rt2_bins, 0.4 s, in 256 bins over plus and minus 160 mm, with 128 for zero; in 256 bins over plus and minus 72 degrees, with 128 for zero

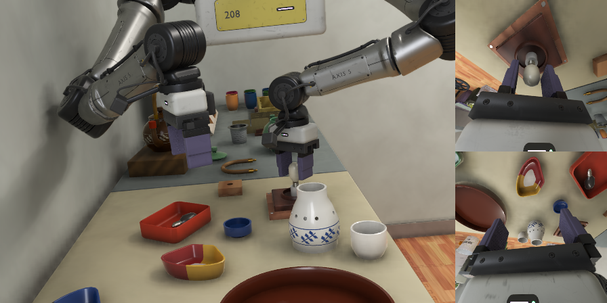R 515 -154 210, 1 2 -100, -94 -35 -1, 94. L 266 37 81, 0 0 -100, -69 -72 0, 42. Base. Camera 1337 -61 424, -97 -4 -26, -1 99 -10

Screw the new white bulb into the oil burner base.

0 128 128 128 128 128 128 0 128 128 128 128 128 194 140 128 128 128
